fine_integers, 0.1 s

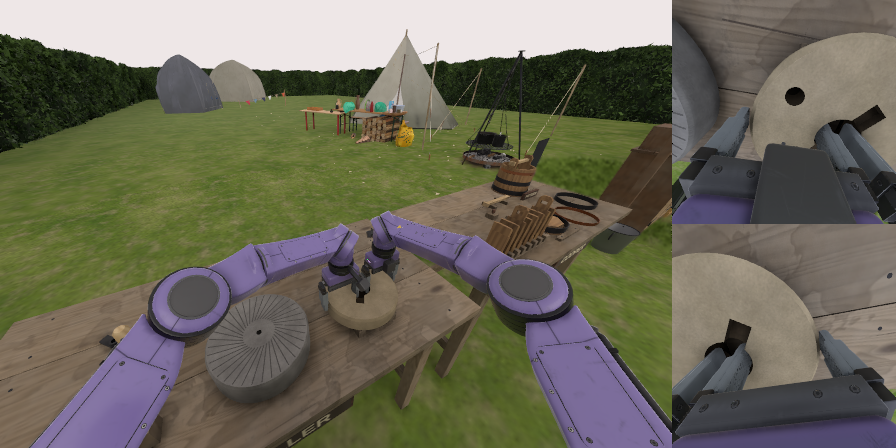R 651 -160 67, 0 0 -100, 44 -90 0, 94. L 589 -32 68, 0 0 -100, 43 -90 0, 94. Base. Camera 140 -3 614, 85 -3 -53, -4 -100 0
65110,-15968,6738,-30604,-7034,37,9400,58918,-3205,6755,30595,6968,-51,9400,0,0,0

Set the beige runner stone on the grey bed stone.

65130,-15971,4812,-30606,-7028,19,9400,58884,-3215,4761,30594,6956,-45,9400,-3,0,-4
